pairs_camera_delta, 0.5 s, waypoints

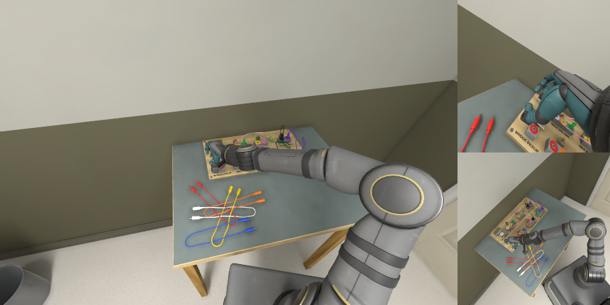R -74 23 690, -43 52 74, -35 -85 39, 16, tips 14 19 91, 14 60 91, 6 37 62. Base. Camera 654, 0 -70 -71

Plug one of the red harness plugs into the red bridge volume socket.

position x=-17 y=+59 z=-1 rotation rx=-15.4 ry=+15.2 rz=+36.9 grip=+1 thumb thumb_x=+0 thumb_y=+0 thumb_z=+0 middle middle_x=+0 middle_y=+0 middle_z=+0
